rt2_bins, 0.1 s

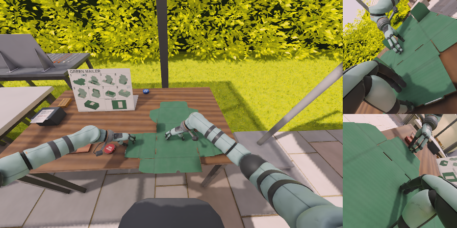R 481 -20 13, 1 3 -100, 7 100 3, 81, tips 13 -11 102, 18 89 104, 4 89 105. L 443 236 27, 9 -22 -97, -36 90 -23, 26, tips 10 -17 105, 18 -55 105, 3 -55 105. Base. Head 0 42. Camera 112 2 620, 69 0 -72, 0 -100 0

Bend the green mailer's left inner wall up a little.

0 128 128 128 128 128 128 25 128 128 128 128 128 128 128 129 128 128 125 135 128 128 128 204 128 128 128 128 128 128 128 128 128 128 128 128 128 128
